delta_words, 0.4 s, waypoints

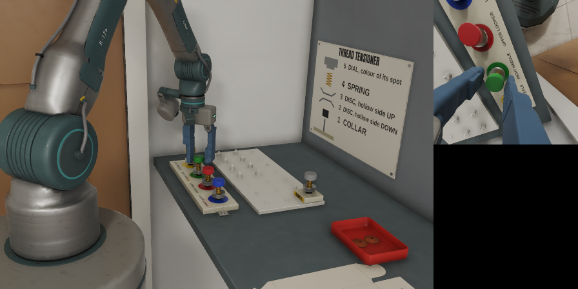R -55 454 1176, 0 100 0, -94 0 35, 39. Base. Camera 517, 1 33 94, 100 -2 0

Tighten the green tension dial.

R right 2 near 17 ccw 56 B500500500
